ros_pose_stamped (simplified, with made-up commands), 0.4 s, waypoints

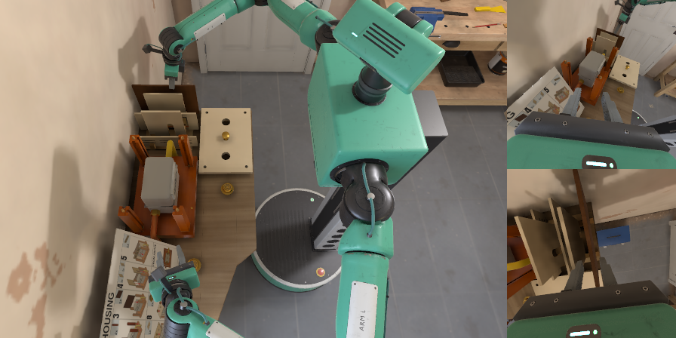R 613 -403 221, 16 0 -99, -1 -100 0, 32. L 545 304 368, 27 -80 -53, -95 -32 0, 40. Base. Camera 372 506 1283, -6 -44 -90, -100 3 5
right_pose: {position: {x: 0.6130, y: -0.4027, z: 0.2209}, orientation: {x: -0.997, y: 0.004, z: -0.082, w: 0.002}}
right_gripper: {position: 0.0315}
left_pose: {position: {x: 0.5450, y: 0.3037, z: 0.3679}, orientation: {x: 0.710, y: -0.513, z: 0.392, w: 0.281}}
left_gripper: {position: 0.0404}
base: {forward: 0.0000, left: 0.0000, turn_left: 0.000}

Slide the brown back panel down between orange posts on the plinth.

right_pose: {position: {x: 0.6163, y: -0.4064, z: 0.1727}, orientation: {x: -0.996, y: 0.005, z: -0.088, w: 0.001}}
left_pose: {position: {x: 0.5454, y: 0.3036, z: 0.3677}, orientation: {x: 0.710, y: -0.513, z: 0.392, w: 0.281}}
